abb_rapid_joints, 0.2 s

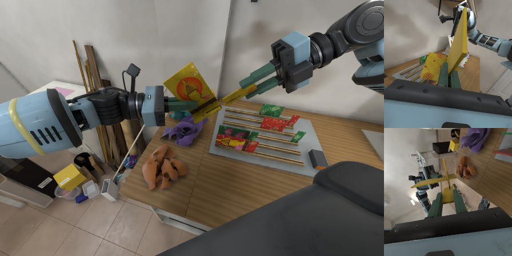R joints 97 82 -49 120 132 -63 50, 426 -256 326, 22 81 -55, -12 -54 -84, 25. L joints 118 21 -100 91 10 33 -102, 474 -133 280, -21 -98 -5, -98 21 1, 3. Torso joints 406. Base. Camera 189 -27 511, 64 -23 -73, -34 -94 0
T_ROB_R: MoveAbsJ [96.9,81.8,-49.2,119.5,132.1,-63.5,49.6], vmax, fine, tool0;
T_ROB_R: g_MoveTo 25.2;
T_ROB_L: MoveAbsJ [117.8,21.1,-99.5,90.9,9.9,33.0,-102.1], vmax, fine, tool0;
T_ROB_L: g_MoveTo 3.2;
Set_torso [405.9];
Set_base [0.0,0.0,0.0];

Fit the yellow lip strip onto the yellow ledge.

T_ROB_R: MoveAbsJ [101.1,80.8,-55.2,121.0,130.4,-60.4,50.8], vmax, fine, tool0;
T_ROB_R: g_MoveTo 0.0;
T_ROB_L: MoveAbsJ [117.9,21.1,-99.5,91.0,9.9,33.0,-102.0], vmax, fine, tool0;
T_ROB_L: g_MoveTo 0.2;
Set_torso [405.0];
Set_base [-0.1,-0.1,0.0];
